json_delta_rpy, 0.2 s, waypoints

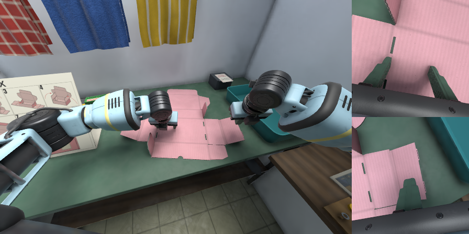R 586 -199 874, 38 -7 -92, 8 -99 10, 0. L 590 104 798, 40 3 -92, 7 -100 0, 70. Base. Head 7 44. Camera 222 10 1220, 71 9 -69, 13 -99 0

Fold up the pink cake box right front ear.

{"right": {"position": {"x": -39.0, "y": 5.6, "z": -16.0}, "rotation": {"roll": -2.9, "pitch": 0.0, "yaw": 0.1}}, "left": {"position": {"x": -0.9, "y": -0.1, "z": -12.4}, "rotation": {"roll": -0.1, "pitch": 0.7, "yaw": -0.2}}, "base": {"forward": -0.2, "left": 0.7, "turn_left": 0.0}, "head": {"pan": -0.1, "tilt": -0.5}}
